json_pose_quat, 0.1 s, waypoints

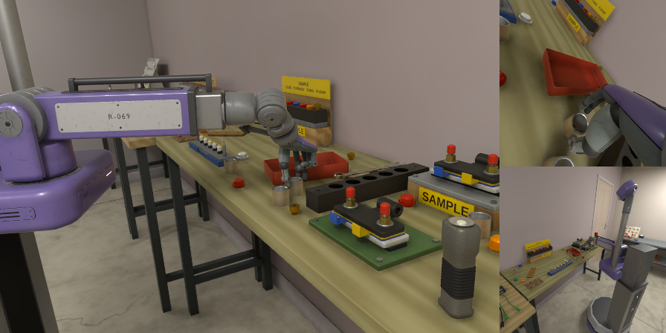R 618 116 39, 0 0 -100, 58 82 0, 51, tips 15 15 122, 24 81 123, 7 81 123, -9 32 79, -19 32 70. Base. Camera 540 -893 387, -3 96 -29, 100 1 -8
{"arm": {"position": [0.618, 0.116, 0.039], "rotation": [0.001, -0.304, -0.953, 0.000], "gripper": 0.051, "thumb": [0.015, 0.015, 0.122], "index": [0.024, 0.081, 0.123], "middle": [0.007, 0.081, 0.123], "ring": [-0.009, 0.032, 0.079], "little": [-0.019, 0.032, 0.070]}, "base": [0.000, 0.000, 0.000]}

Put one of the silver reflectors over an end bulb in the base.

{"arm": {"position": [0.618, 0.115, 0.035], "rotation": [0.004, -0.305, -0.952, 0.000], "gripper": 0.043, "thumb": [0.015, 0.021, 0.122], "index": [0.024, 0.075, 0.123], "middle": [0.007, 0.075, 0.123], "ring": [-0.009, 0.032, 0.078], "little": [-0.018, 0.032, 0.071]}}
